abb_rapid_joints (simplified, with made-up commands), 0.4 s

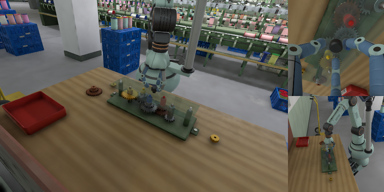R joints -31 6 116 -7 51 35, 331 201 131, 0 0 -100, 100 1 0, 45, tips 0 -30 147, 26 15 146, -27 15 147. Torso joints 227. Base. Camera 841 449 446, -72 -42 -55, -54 84 8
MoveAbsJ [-31.2,5.7,115.6,-6.6,50.8,34.7], v10, fine, tool0;
g_MoveTo 44.9;
Set_thumb [0.0,-30.4,146.6];
Set_index [26.5,14.7,146.1];
Set_middle [-26.8,14.9,147.0];
Set_torso [227.2];
Set_base [0.0,0.0,0.0];

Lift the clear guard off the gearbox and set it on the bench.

MoveAbsJ [-31.1,6.9,116.6,-6.8,48.6,35.0], v40, fine, tool0;
g_MoveTo 34.0;
Set_thumb [0.0,-24.5,146.6];
Set_index [22.0,12.6,146.3];
Set_middle [-21.1,11.5,146.0];
Set_base [-0.1,0.0,0.0];
